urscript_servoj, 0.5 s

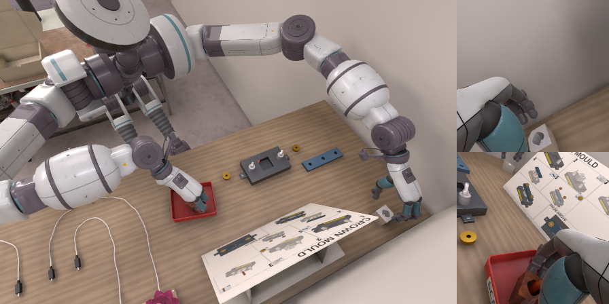R joints 140 50 -100 134 62 -71 73, 618 -72 45, 0 0 -100, 95 30 0, 39, tips 22 28 153, 34 88 154, 9 88 154. L joints -35 138 59 59 110 -37 4, 1036 417 81, 14 -4 -99, -98 14 -14, 65, tips 21 -16 154, 34 -101 155, 9 -101 154. Torso joints 282. Base. Camera 945 -183 854, -42 34 -84, 61 79 2
servoj([2.4431, 0.8813, -1.7381, 2.3404, 1.0830, -1.2410, 1.2722]) # right
rq_move(171) # right
set_thumb([0.022, 0.028, 0.153]) # right
set_index([0.034, 0.088, 0.154]) # right
set_middle([0.009, 0.088, 0.154]) # right
servoj([-0.6103, 2.4000, 1.0217, 1.0246, 1.9165, -0.6483, 0.0640]) # left
rq_move(117) # left
set_thumb([0.021, -0.016, 0.154]) # left
set_index([0.034, -0.101, 0.155]) # left
set_middle([0.009, -0.101, 0.154]) # left
set_torso([0.282])
set_base([0.000, 0.000, 0.0000])

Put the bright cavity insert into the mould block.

servoj([2.4449, 0.8820, -1.7365, 2.3402, 1.0876, -1.2411, 1.2706]) # right
rq_move(203) # right
set_thumb([0.026, 0.068, 0.139]) # right
set_index([0.032, 0.067, 0.148]) # right
set_middle([0.008, 0.068, 0.147]) # right
servoj([-0.6668, 2.4171, 1.0213, 1.0002, 1.9083, -0.5729, 0.0715]) # left
rq_move(156) # left
set_thumb([0.022, -0.025, 0.154]) # left
set_index([0.034, -0.091, 0.155]) # left
set_middle([0.009, -0.091, 0.154]) # left
set_base([0.000, 0.000, -0.0001])
